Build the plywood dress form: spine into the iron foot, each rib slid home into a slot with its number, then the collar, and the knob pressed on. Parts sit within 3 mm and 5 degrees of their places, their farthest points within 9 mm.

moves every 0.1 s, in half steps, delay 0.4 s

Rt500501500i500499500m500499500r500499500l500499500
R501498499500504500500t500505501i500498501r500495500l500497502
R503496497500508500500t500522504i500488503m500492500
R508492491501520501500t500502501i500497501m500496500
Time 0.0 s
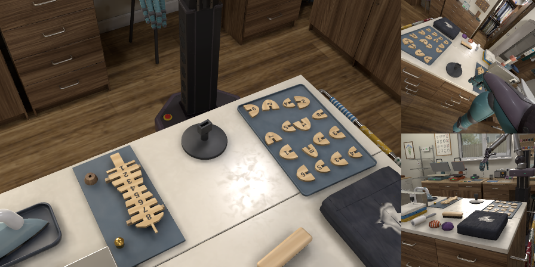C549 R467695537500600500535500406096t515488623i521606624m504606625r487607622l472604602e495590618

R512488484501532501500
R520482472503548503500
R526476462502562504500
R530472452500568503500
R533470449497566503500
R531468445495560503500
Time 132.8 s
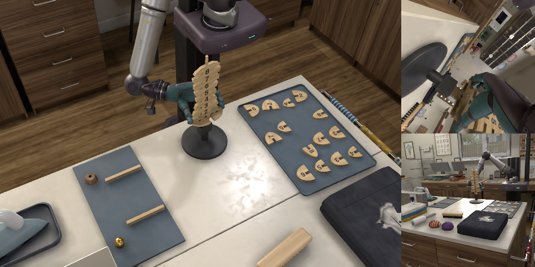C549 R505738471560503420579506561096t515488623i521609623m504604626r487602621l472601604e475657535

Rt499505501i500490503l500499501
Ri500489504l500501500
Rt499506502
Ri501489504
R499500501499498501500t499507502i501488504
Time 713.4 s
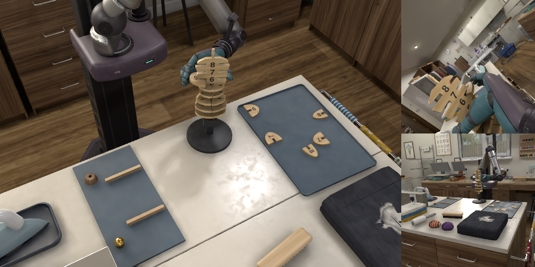C549 R506708477510503400401491490096t515483620i521609622m504609623r488610620l472608600e480641544

Rt500509503i500496502m500497501r500496500l500497502
R499498501t500518504i500490503m500495500
R500500503500504497500t501523504i500485504m500495500
R502500504500506497500t501517503i500487503m500497500
R502502504500508497500t501525504i499482505m500496501
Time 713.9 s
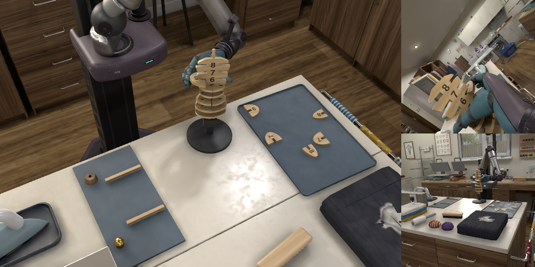C549 R506709476510502401401491489096t515488623i521608623m504605625r488603622l472602603e480641544

R500500503t502529503i499479505m500496501
Rt502533502i498474506m500492500r499497500l501498501
Ri498472506r499495500l501497502
Ri498471506
Rt502525502i498477506l500498501
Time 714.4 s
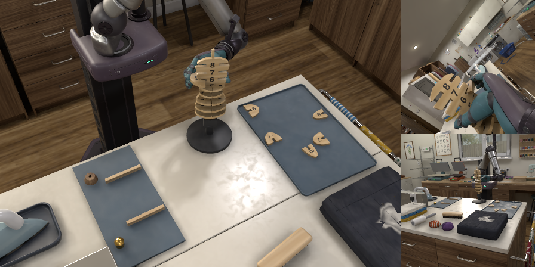C549 R507709477509502400401492491094t514494625i522608623m504599626r488602621l472601604e481642544

Rt501497499i499491502m500508499r500503500l500502499
Rt501496498i499490502
Ri499488502l500502499
Ri499489502
Rt501503501i499490502
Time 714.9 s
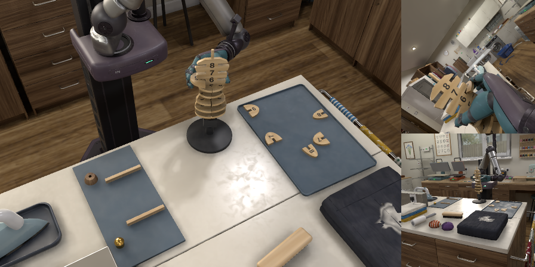C549 R507709477507502400401492493088t514497625i521608623m504591626r487597621l472597606e481642544

Rt501504501i499490502
Ri499490502
Rt502506502i499490502
Rt502507502i499489502
R494500497500498497500t502508502i498489502
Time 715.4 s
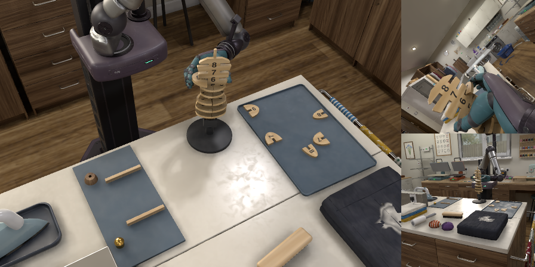C549 R507709477507502400401492493096t514490623i522603624m504599625r487600621l472599605e481643544

R490500496500496494500i499491502m500499500r500495500l500496502
Rt501509502r500498500l500499500
Rt502511502i498491502
R497500500t502512502i498490502
Rt502513502i498489502
R500500500501500499500t501510502i499492502m500499500r500496500l499500500
Rt501513502i499491502m500497500r500495500l499499501
